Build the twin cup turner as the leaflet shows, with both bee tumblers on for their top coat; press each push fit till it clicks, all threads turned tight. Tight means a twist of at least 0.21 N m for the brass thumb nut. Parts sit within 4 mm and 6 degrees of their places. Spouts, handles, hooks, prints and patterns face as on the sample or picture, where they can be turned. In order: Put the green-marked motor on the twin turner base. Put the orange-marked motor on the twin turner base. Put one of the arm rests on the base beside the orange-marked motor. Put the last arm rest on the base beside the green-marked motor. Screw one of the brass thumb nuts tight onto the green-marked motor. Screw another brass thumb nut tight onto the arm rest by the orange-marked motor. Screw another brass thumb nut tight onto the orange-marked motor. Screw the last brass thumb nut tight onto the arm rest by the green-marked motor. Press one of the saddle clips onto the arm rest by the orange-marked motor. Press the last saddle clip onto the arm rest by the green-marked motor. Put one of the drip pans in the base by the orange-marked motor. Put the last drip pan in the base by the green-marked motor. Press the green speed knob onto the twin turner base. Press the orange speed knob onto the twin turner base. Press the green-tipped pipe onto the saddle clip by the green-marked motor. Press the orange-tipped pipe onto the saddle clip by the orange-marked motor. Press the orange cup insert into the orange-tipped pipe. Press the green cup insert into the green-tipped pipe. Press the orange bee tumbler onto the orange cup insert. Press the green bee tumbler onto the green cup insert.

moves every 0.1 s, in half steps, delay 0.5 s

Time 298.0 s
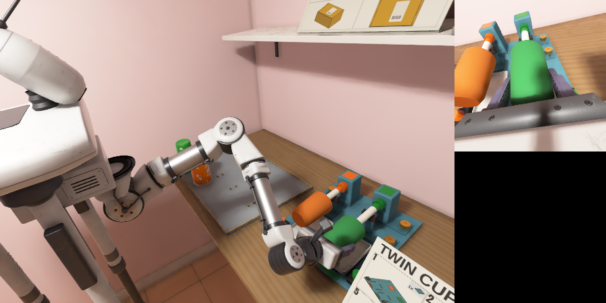C528 R560648383574542552558500418070e491576426

R509498508
hold
hold
R504500504
R500500500500500500520
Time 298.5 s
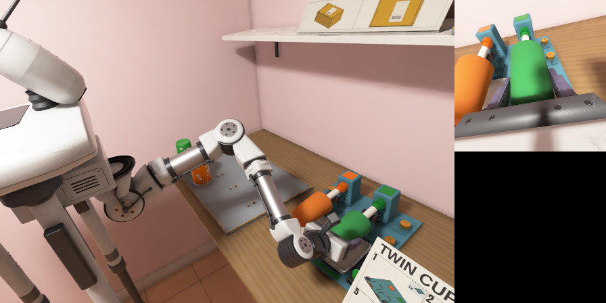C528 R566649387574542552558500418070e490580430

hold
hold
hold
hold
hold
hold
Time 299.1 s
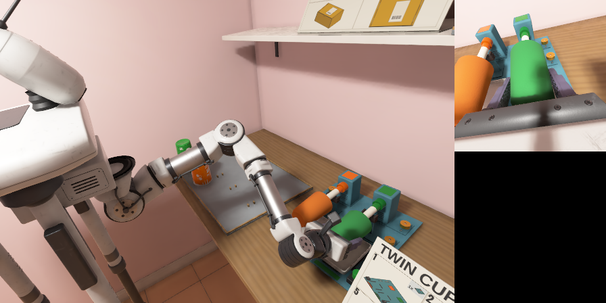C528 R566648387574542552557500418070e490580430

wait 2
R488480492
R474456485497500500500
R458430481493500502500
R445420486487498502500
R436418497480496504500e466472553
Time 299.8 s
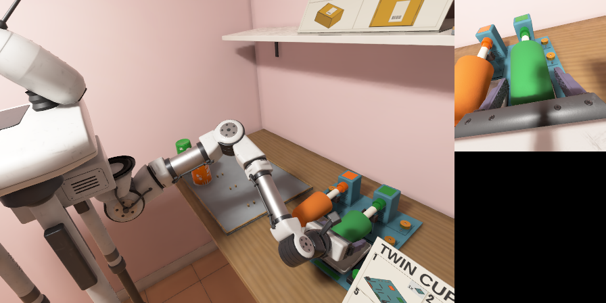C528 R566648387574542552558500418090e490580430

R429424514475496507500e456484573
R424440537469496510500
R421456558465494509500
R422472578464492511500
R424484591462492512503
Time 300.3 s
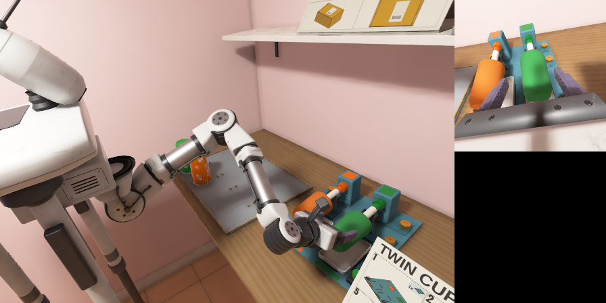C528 R556633384573547549558494419090e486572433

R425492596461490514500e374536618
R423496598461490514504e363548606
R425496599463490515500e355556590
R426494598463488515506
R426492598461488516500
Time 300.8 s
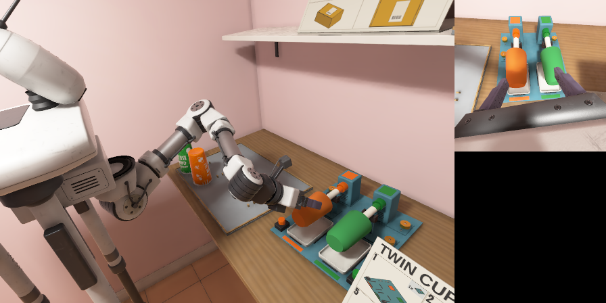C528 R535620398566566536563476426090e469570458

R425490596463488518500
R425490596464488519500e372558520
R425490596464486519503
R422490597466486520500
R422490597467486522500
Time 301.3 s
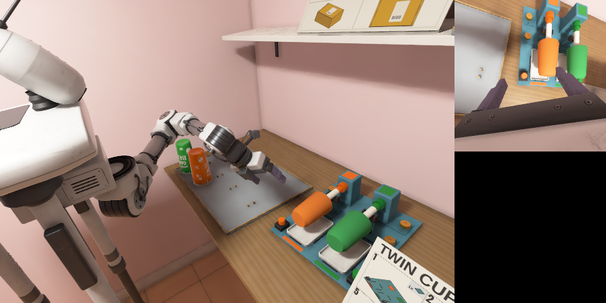C528 R515619424554583515573462444096e432583484

R425490596467486522500
R425492596467486522500e436520488
R422496597469488523500e433484485
R422496597470488524500
R425498596470486527500
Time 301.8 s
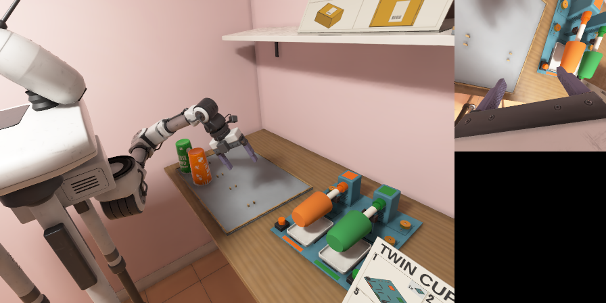C528 R495616449539592491585460466099e400600490

R428506596470486527500
R428510599470488527500
R426514598473488527500
R429520598477490525500e471326472
R433524599481490521500e486332477
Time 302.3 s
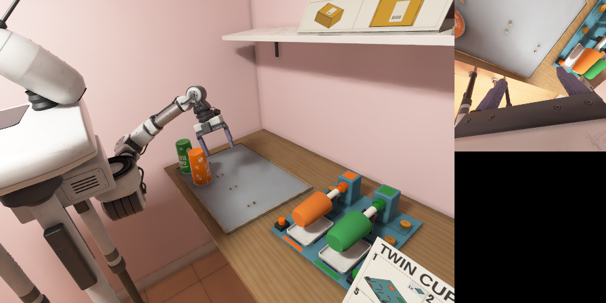C528 R474614475523592467595472487099e382603486

R428528605487488518500e510394485
R441532587494494510500e524466500
R465534554497500506500e519500506
R479526532
R490518515
